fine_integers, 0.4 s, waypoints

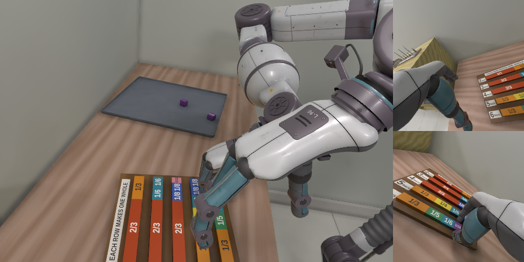R 606 -42 39, 5 0 -100, 99 -9 5, 15, tips 21 34 153, 23 84 155, 8 54 89. L 650 233 262, 0 0 -100, -98 -18 0, 119, tips 22 14 152, 30 -130 154, 6 -130 154. Base. Camera 799 489 543, -19 -84 -51, -98 15 13
60580,-4232,3930,22966,20950,642,1455,2126,3391,15307,2261,8351,15527,842,5422,8881,64980,23300,26189,24069,-20136,42,11900,2156,1355,15194,2991,-12964,15358,581,-13017,15446,0,0,0

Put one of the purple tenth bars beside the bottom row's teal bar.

60815,-5065,6360,23056,20852,622,1707,2196,3277,15364,2207,8408,15528,842,5421,9080,64964,23316,26190,24069,-20134,39,11900,2156,1356,15194,2991,-12964,15358,581,-13017,15446,0,0,0
